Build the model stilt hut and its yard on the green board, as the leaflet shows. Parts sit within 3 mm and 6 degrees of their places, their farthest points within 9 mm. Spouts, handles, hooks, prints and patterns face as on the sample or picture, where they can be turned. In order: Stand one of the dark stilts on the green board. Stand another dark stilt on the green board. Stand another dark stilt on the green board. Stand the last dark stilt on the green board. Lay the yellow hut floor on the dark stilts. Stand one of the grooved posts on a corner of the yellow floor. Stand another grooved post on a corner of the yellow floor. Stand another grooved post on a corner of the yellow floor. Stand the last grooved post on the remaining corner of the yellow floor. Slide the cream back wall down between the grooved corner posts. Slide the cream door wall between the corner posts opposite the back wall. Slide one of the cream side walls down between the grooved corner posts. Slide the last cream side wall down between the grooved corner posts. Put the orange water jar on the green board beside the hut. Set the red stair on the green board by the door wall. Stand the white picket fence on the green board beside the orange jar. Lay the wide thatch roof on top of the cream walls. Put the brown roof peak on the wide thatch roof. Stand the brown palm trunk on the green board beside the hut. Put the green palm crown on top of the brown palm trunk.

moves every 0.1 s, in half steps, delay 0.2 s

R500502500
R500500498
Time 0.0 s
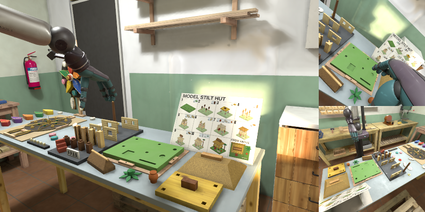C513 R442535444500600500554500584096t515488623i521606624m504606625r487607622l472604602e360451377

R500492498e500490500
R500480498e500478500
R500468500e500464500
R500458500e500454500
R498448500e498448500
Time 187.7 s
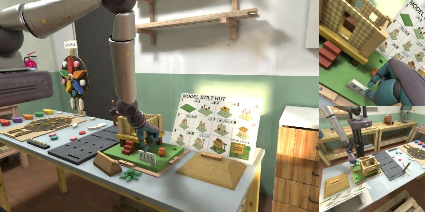C513 R483591464499600500556500583000t515539625i516555626m507543574r490540566l479539559e475457410

Rt501506498i501494498
R500504500t501512495i502487495m500500497r500500497l500501498
R500508500t501513496l501500497
R500514500t500504499i499500500m500500497r500500497l501500497
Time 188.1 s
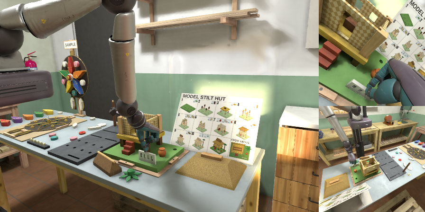C513 R483591464499600500556500583000t515540625i517551625m507543574r490540566l479539559e475457410

R498518500t500504499i500502500r500501498l500500499
R498522498t500503499i500503501m500500501r500501501l500500501e505522497
R498524498t500504499i501500500m500500502r500500502l500500502e505526495
R498528498t501512497i501492497m500500501r500500501l500500501
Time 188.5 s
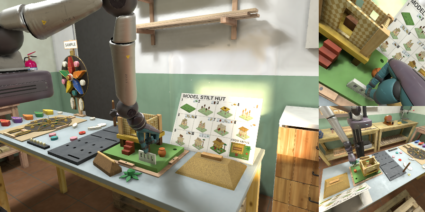C513 R483593464499600500556500583000t514539625i517550625m507544571r490540562l479539556e476458410

R498530498m500500499r500500499l500501499
R498526498m500500498r500501498
Rm500500498
R497516495i501493498m500500498r500500498l501500499
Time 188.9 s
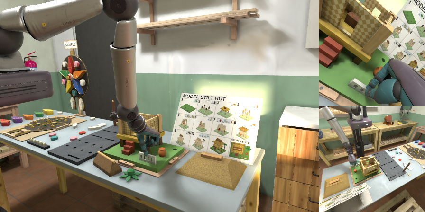C513 R483595464500600500556500583000t514538626i517548625m507544571r490541563l478540557e476462409

R497506495t502514496
R497494495
R496484497
R498482498
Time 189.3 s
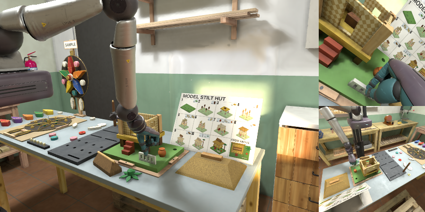C513 R483595464500600500555500583000t514539625i517550625m507544569r490541561l479540556e476461409

R498486500t502508497i501495498
Rt502508497i501494498m500500501r500500501l500500501
Rt502510497i501491497
Rt502514495i502487495m500500499r500501499l500500499
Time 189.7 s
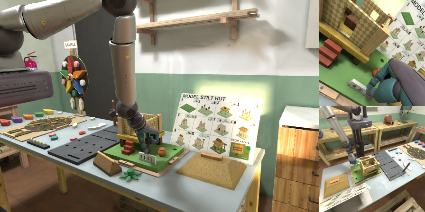C513 R483592463499600500556500583000t514541625i517552626m507544569r490541561l479540556e476458409

Rt502513496m500500498r500501498
Rt502512496i502489496m500500497r500501498l500501498
Rt503515495i502487495m500501498r500500498l500501498
Rt502506498i501495499m500500497r499500497l500501498
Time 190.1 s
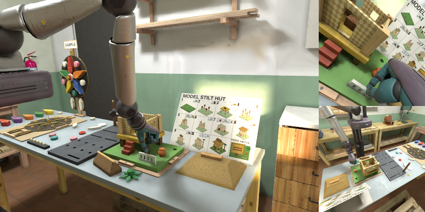C513 R483592464499600500555500583000t513542625i517551625m507544568r490542560l479540555e476458409

Rt502504498i501497499m500500499r499500499l500500499
Rt502503498i501497499m500500501r500500501l500499501
Rt501505498i501496499m500500503r500500502l501499502
R502500498t501504498
R517488496t501498500i500502500m500500503r500500502l501500502
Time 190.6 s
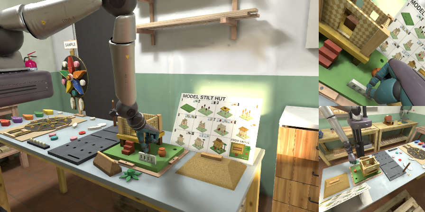C513 R483592464499600500555500583000t514541624i517552626m507544566r490542559l478541553e476458409

R539476493t501486501i498517502m500500504r500498503l500500502
R574472490500500498500t501479500i498523501m500500505r500498504
R605474487t500481500i498523501l500500502
R626480481t500489499i499515498r500500502
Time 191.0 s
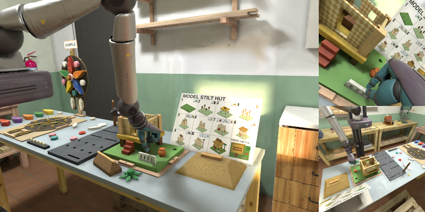C513 R486591463499600500556500583000t514537624i517554626m507544570r490541562l479540556e475457408

R634486481502500498500i499504498r500500502l500500502
R636490479r500501501
R636494479i500498499
R636496479502500498500t500500501
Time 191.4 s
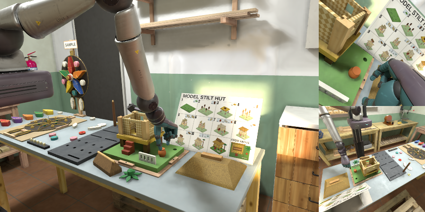C513 R505587461500600500555500583026t515519624i515577626m507544574r490540565l478540558e475459397

R636498479l501499501
R634504479503500496500t500501500i500499500
R630510478
R603520482
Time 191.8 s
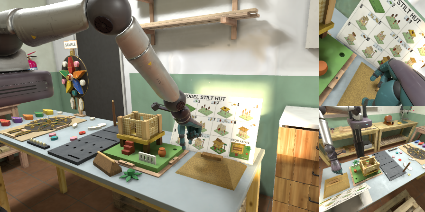C513 R528586458500600501555499584026t514519625i515575625m507544574r490540566l478540559e474474384

R575526486
R539522493
R519512497
hold
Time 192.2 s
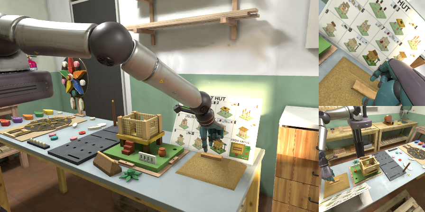C513 R547588455501600502555498584024t515520624i515574625m507544574r490540566l479539560e473491386

hold
hold
R498514500
R496528499
R496540499
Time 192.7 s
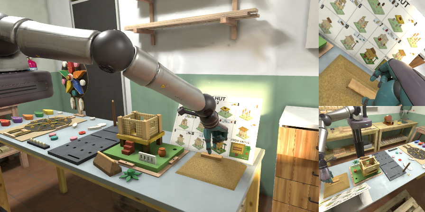C513 R550589455502600502555497583024t515520624i515574625m507544574r490540566l479539560e473493387

R498540500
R498528500
hold
hold
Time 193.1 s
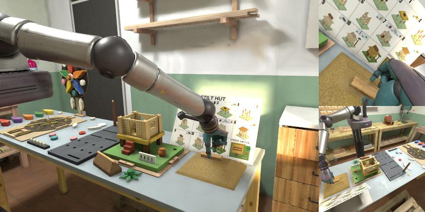C513 R549594455502600502555497583024t515520624i515574625m507544574r490540566l479539560e473498389

R498502500
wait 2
Rt500504500i500495500
hold
Rt500504500i500495500
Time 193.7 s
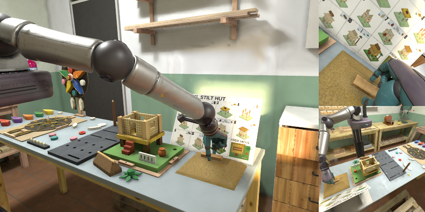C513 R549596455502600502555497583024t515520624i515574625m507544574r490540566l479539560e473499389

Rt500504500i500495500
Ri500495500
Rt500503500i500495500
Rt500504500i500495500
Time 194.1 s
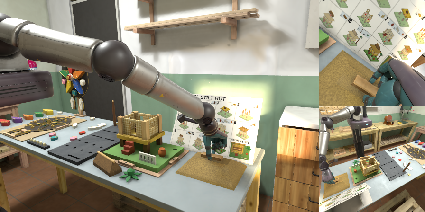C513 R549596455502600502555497583015t515525624i515566626m507544574r490540566l479539560e473499389

Ri500499500
Rt500504500
Rt500501500i500496499
Rt501513496i503483495m500500499r500500499l500500499
Rt503526490i506470488m500500497r500500497l500500497
Rt504535484i507464481
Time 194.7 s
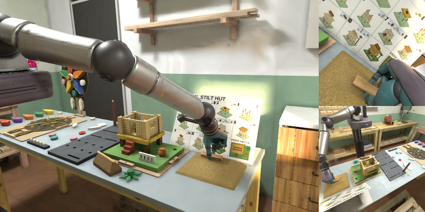C513 R549596455502600502555497583011t515529624i515564626m507544574r490540566l479539560e473499389

Rt504535484m500500497r500500497l501500497
Rt504535484i507465481m500500497r500500497l501501497
Rm500500497
Ri507464481m500500497r500500497l500500498
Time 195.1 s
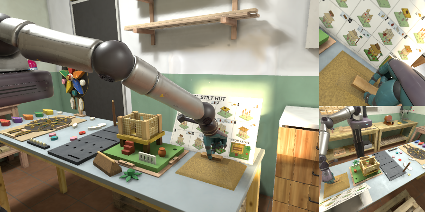C513 R549596455502600502555497583008t515530624i516561625m507544571r490540563l479539557e473499389

Rm500500497l500500498
Rm500500497r500501497l500500498
hold
R500494500m500500497l500501499
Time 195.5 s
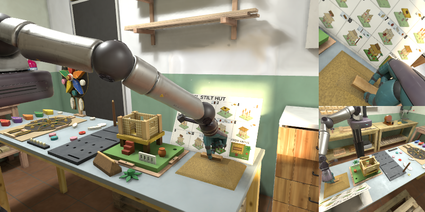C513 R549596455502600502555497583008t515530624i516561625m507544566r490540559l479540553e473499389

R500482500m500501498r499501499l500501499
R498458502
R495424503
R489392507500500498500r500501499l500501499
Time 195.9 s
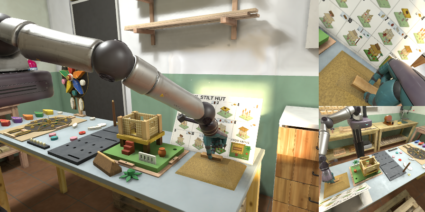C513 R549596455502600502555497584008t515530624i516561625m507544563r490541557l478541552e473499389

R480370511
R467362522
R453364530
R438376542
